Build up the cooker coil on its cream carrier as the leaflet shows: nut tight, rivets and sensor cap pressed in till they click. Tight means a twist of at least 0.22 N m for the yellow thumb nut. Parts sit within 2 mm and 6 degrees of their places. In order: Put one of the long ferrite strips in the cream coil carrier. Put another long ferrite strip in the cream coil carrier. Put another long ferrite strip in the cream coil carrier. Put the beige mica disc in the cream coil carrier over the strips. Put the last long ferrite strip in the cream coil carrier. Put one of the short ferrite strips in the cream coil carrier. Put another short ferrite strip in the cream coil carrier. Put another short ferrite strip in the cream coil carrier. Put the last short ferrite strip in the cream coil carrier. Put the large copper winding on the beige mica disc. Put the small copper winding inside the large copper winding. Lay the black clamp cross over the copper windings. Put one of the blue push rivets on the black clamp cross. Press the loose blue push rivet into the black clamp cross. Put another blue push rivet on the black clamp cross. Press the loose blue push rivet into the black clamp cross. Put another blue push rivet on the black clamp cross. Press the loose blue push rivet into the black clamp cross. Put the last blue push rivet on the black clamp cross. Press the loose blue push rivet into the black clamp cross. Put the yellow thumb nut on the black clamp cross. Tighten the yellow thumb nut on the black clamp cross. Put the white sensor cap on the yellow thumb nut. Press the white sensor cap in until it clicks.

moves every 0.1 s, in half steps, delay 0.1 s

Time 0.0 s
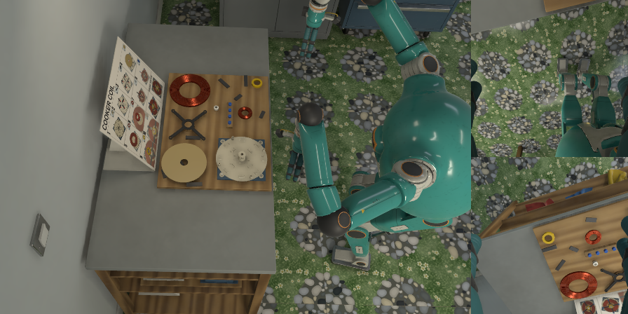C560 R579803548500600501472501404126t500425646i512574647m488574647e635780584 L563825437500600500527500596126t500575645i512426647m488426647e580800373

hold
B502502501
B508506503
B515512506
B522518508
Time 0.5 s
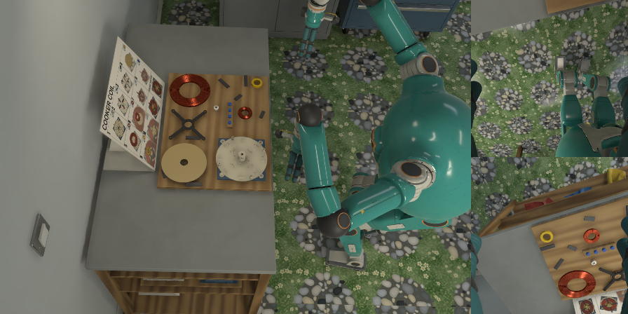C560 R577803547499600501473500404126t500425646i512574647m488574647e633780583 L561824436500600500526500596126t500575645i512426647m488426647e579800372

B529524511
B534528513
B538531515
B541534516
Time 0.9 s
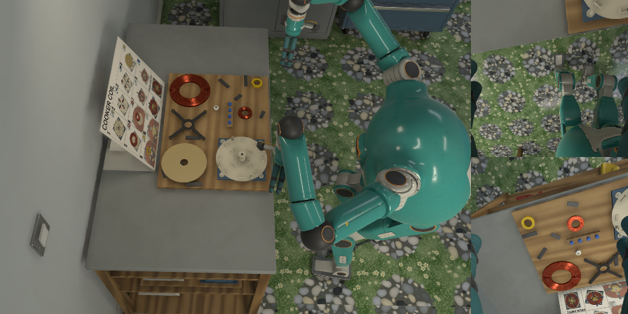C560 R557803536500600501476500403126t500425646i512574647m488574647e615780575 L546825424500600500523500597126t500575645i512426647m488426647e568800362

B543536516
B543535516
B541534516
B538532515
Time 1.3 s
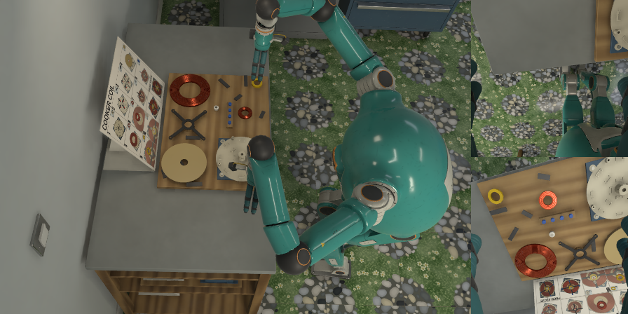C560 R528804517500600501482501402126t500425646i512574647m488574647e580780558 L523825405500600500517500598126t500575645i512426647m488426647e547800342

B535529513
B530525511
B524520509
B518514507
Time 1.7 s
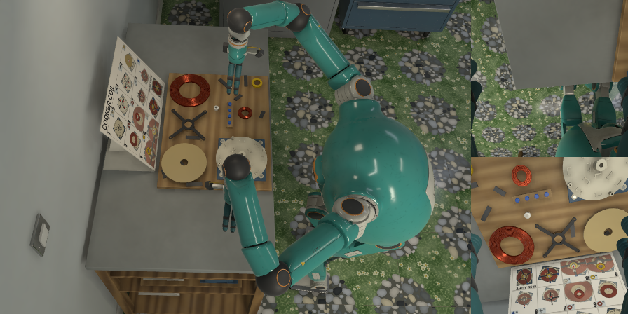C560 R511804505500600501485501401126t500425646i512574647m488574647e564780549 L510825393500600501514499599126t500575645i512426647m488426647e537800333

B510508504
hold
hold
hold
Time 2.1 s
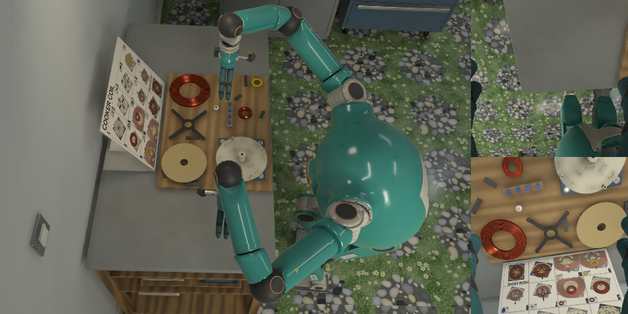C560 R507804501500600501486501401126t500425646i512574647m488574647e557780545 L506825389500600501513499599126t500575645i512426647m488426647e533800328

hold
hold
hold
hold
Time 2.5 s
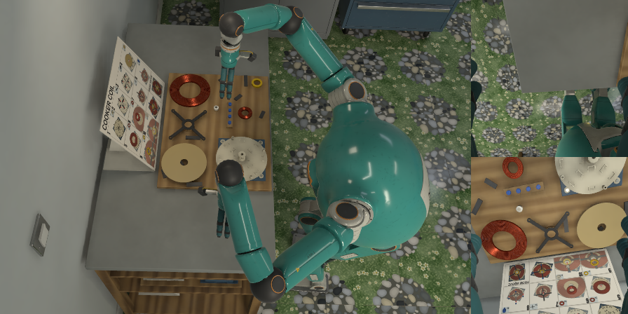C560 R507804502500600501486501401126t500425646i512574647m488574647e558780545 L507825390500600500513500599126t500575645i512426647m488426647e533800328

hold
hold
hold
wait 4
R499520519500510500500t500506500i500494500m500494500e517498514 L493514483500472500500t500494500i500506500m500506500e518486482
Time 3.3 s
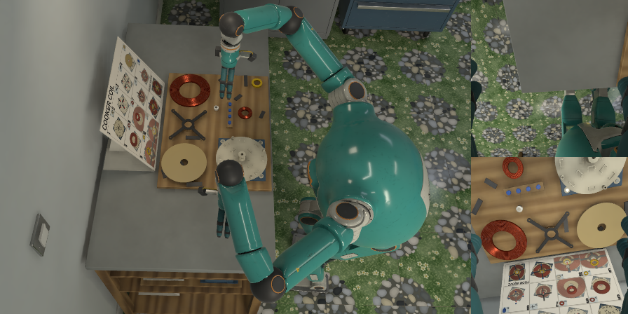C560 R507803502500600501486501401126t500425646i512574647m488574647e557780545 L507825390500600500513500599126t500575645i512426647m488426647e533800328

R499542538500520500500t500512500i500488500m500488500e534496530 L484528465500442500500t500488500i500512500m500512500e540476467
R498564557500522500500e540508543 L477542448500432500500t500488500i500512500m500512500e545488462
R496580572500522500500t500510499i500490499m500490499e537526549 L471554436500432500500t500490500i500511500m500511500
R494590581500522500500t500507500i500489500m500489500e538538551 L466562427500432500500t500493500i500511500m500511500
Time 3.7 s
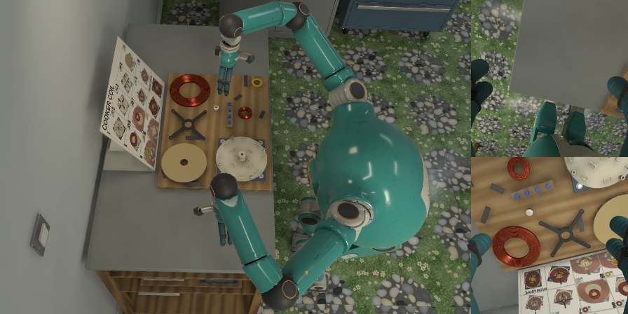C560 R507814511500600501472501404109t500436646i512562647m488562647e563781550 L503832381500600500472500596109t500564646i512438647m488438647e540797323

R495592583498522501500t500506500i500489500m500489500 L464564425500432500500t500495500i500511500m500511500
R496590585498522501500t500505500i500488500m500488500 L467560429500434500500t500495500i500511500m500511500
R496590585500522500500t500506499i500489498m500489498 L470554434498434501500t500494500i500504500m500504500
R495592583500522500500t500507500i500488494m500488494 L477544448498432501500t500493500i500504500m500504500
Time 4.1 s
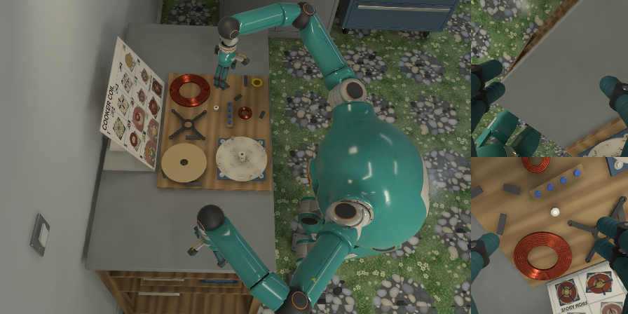C560 R506835530500600500456500410088t500444646i512549647m488549647e571790561 L495846365501600501428500569089t500557646i512450647m488450647e548800315

R495592583500522500500t500508500i500488488m500488488 L483532463500438500500t500496500i500500499m500500499
R496594585500522500500t500509499i500487486m500487486 L490516480500462500500t500496501i500508500m500508500
R495592583500522500500t500509495i500489489m500489489 Lt500500499i500501500m500501500
R495590576500522500500t500509492i500489494m500489494 L501500502499498502500t500498499i500501500m500501500
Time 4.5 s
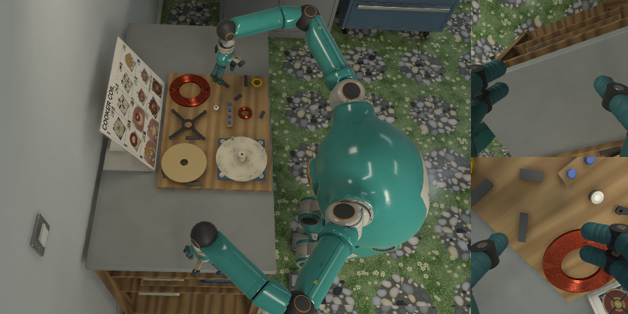C560 R505856549501600500442500419062t500453645i512533634m488533634e577797567 L492852358501600501408500539080t500551646i512454647m488454647e550802313

R496586566501522502500t500509489i500490498m500490498 Lt500488499i500508500m500508500
R498572544501522502500t500512488i500489500m500489500 Lt500497500i500499500m500499500
R498556523500522500500t500511491i500495500m500495500
R498532507t500509495i500495500m500495500
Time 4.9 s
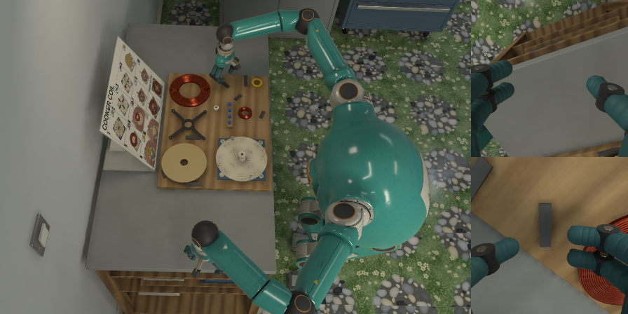C560 R504873561500600499429500430037t500467632i512521631m488521631e578804569 L492852358500600500408500538071t500545646i512457647m488457647e551802313

R498510501502504501500t500506499i500498500m500498500
Rt500505500
R502498499500500500500t500505500
Rt500506499i500497499m500497499
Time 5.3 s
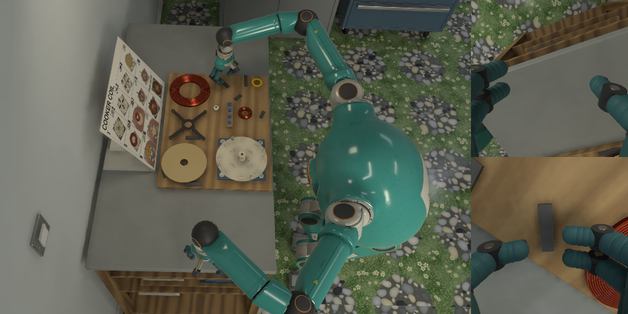C560 R504876561500600500426500433027t500475630i512518631m488518631e577805569 L492852358500600500408500538077t500548646i512454647m488454647e551802313

Rt500504500i500499500m500499500
Rt500503499i500497499m500497499
R501510502t500502500i500501500m500501500e498498499
R502528506e496504499
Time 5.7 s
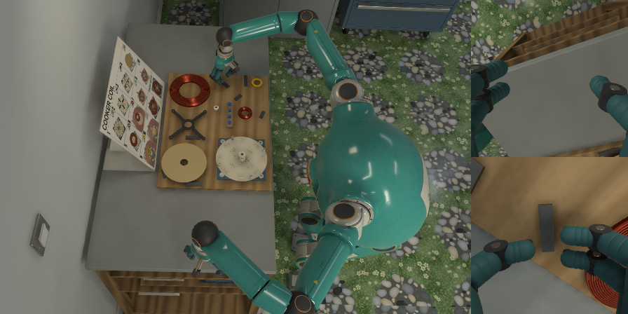C560 R504876561500600500426500433020t500480629i512516630m488516630e578805569 L492852358500600500408500538077t500548646i512454647m488454647e551802313

R500534506e496506499 L500500500
R501528502
R500522500
R500522500
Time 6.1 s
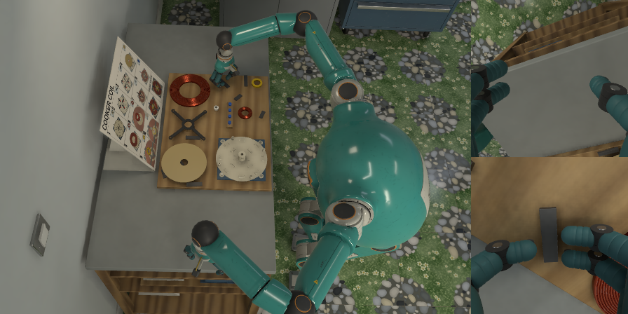C560 R504882562500600500426500433020t500481629i512518630m488518630e577806569 L492851358500600500408500538077t500548646i512454647m488454647e551802313

R500514500
R500506500
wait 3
R500502500
R500506500
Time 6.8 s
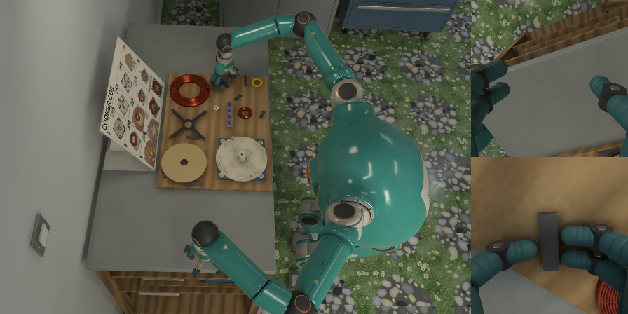C560 R504885562500600500426500433020t500481629i512518630m488518630e576807568 L492851358500600500408500538077t500548646i512454647m488454647e551802313

hold
R500500500
Rt500500501
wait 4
Rt500504500i500496500m500496500
R502500501t500505500
Ri500495500m500495500
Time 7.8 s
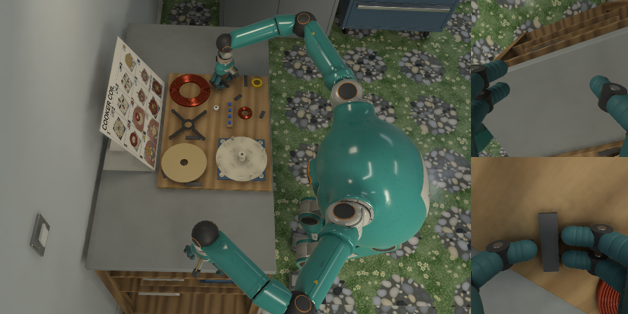C560 R504885562500600500426500433019t500481630i512517630m488517630e576807568 L492851358500600500408500538077t500548646i512454647m488454647e551802313

R500502500t500504500i500495500m500495500
Rt500503500i500495500m500495500
Rt500500499i500500499m500500499
Rt500502498i500499499m500499499
hold
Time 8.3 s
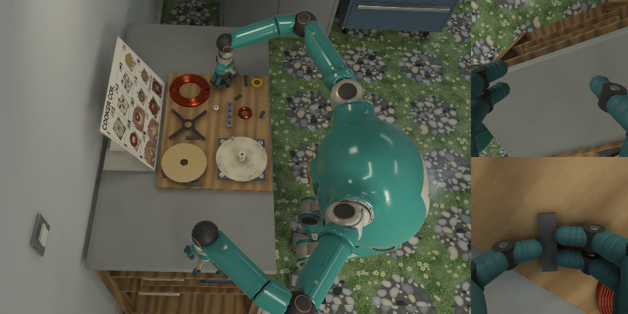C560 R504885562500600500426500433011t500485630i512513631m488513630e576807569 L492851358500600500408500538077t500548646i512454647m488454647e551802313

Rt500503498i500497499m500497499
R500502500t500503499
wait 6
R500498500
R500496500
R500494500
R500490500
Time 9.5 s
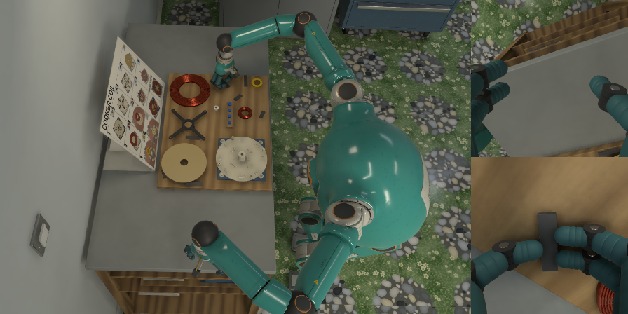C560 R504885562500600500426500433009t500486629i512512630m488512630e576807569 L492851358500600500408500538077t500548646i512454647m488454647e551802313

R500486500
R499480498500502500500
R502458487500510500500
R507440469500518500500
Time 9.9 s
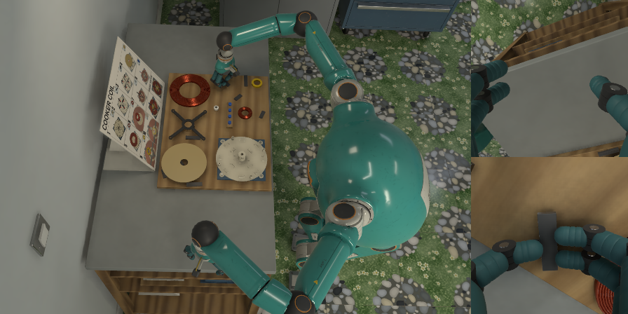C560 R504882562500600500426500433009t500486629i512512630m488512630e577806569 L492851358500600500408500538077t500548646i512454647m488454647e551802313

R514444435500522500500
R520458405500524500500
R524476389499526498500
R527490386499526498500e482486489
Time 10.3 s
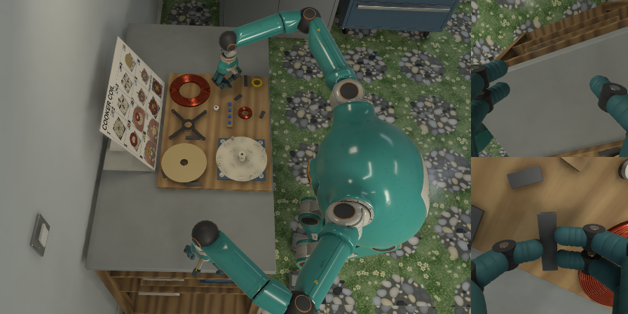C560 R507870549499600500416500446009t500486629i512512630m488512630e579802569 L492851358500600500408500538077t500548646i512454647m488454647e551802313

R526496384499524498500e475484485
R528498383498524499500
R528500383498526499500
R527500386499526498500
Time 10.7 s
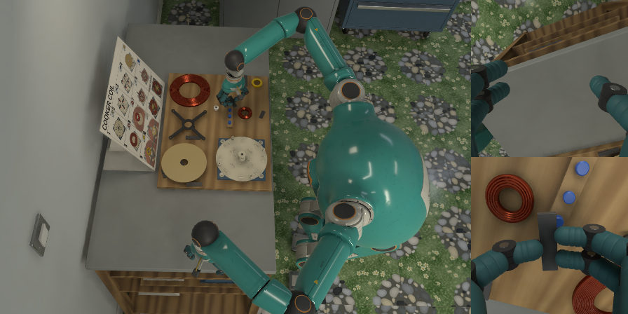C560 R513869523500600500407500462009t500486629i512512630m488512630e574799566 L492851358500600500408500538077t500548646i512454647m488454647e551802313

R525504386499526498500
R526508388498526499500e441496457
R525518395498526499500e440498451
R524528410500524500500e445504454
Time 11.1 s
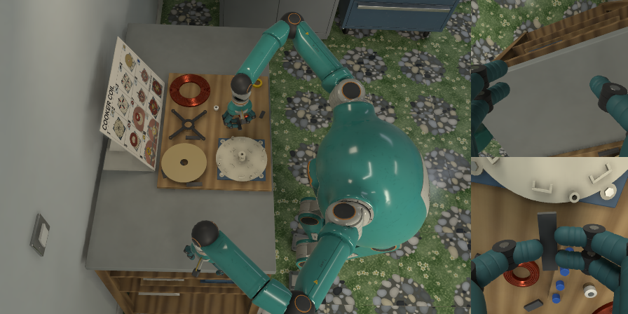C560 R518870497500600500402500481009t500486629i512512630m488512630e561799558 L492852358500600500408500538077t500548646i512454647m488454647e551802313

R515540444500524500500
R505544476499524498500
R502528493498516499500
hold
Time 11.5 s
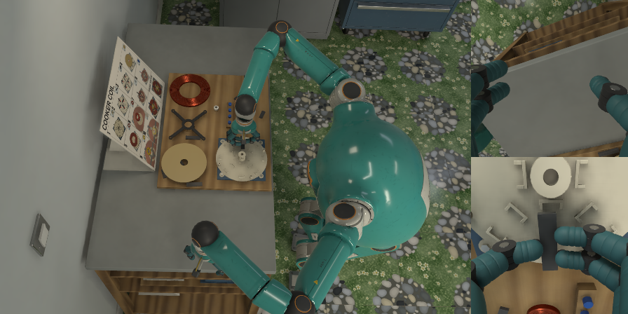C560 R521878484500600501400500500009t500486629i512512630m488512630e552802550 L492852358500600500408500538077t500548646i512454647m488454647e551801313

R500500500
hold
hold
R496504501
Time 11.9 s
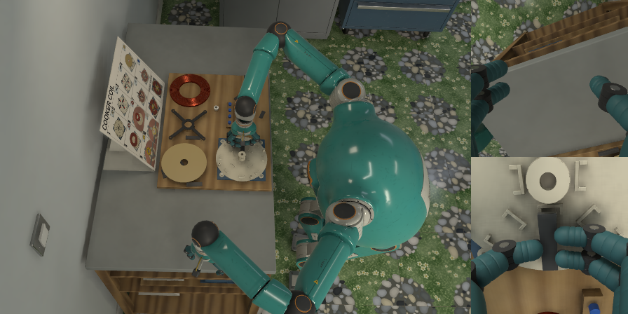C560 R521879484500600500400500502009t500486629i512512630m488512630e552802550 L492851358500600500408500538077t500548646i512454647m488454647e551801313

R496508499500498500500
R496510499
hold
R500506500
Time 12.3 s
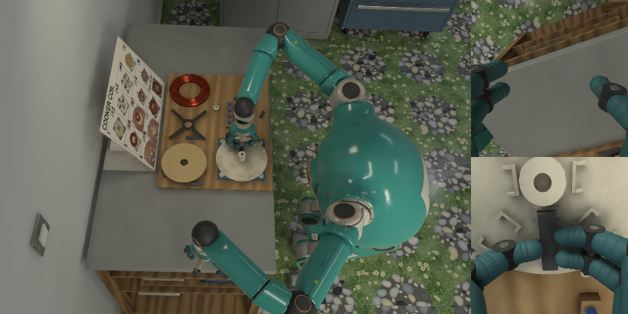C560 R520881484500600500400500501009t500486629i512512630m488512630e551803550 L492851358500600500408500538077t500548646i512454647m488454647e551801313

R500508500
R500508500
R500498500
hold
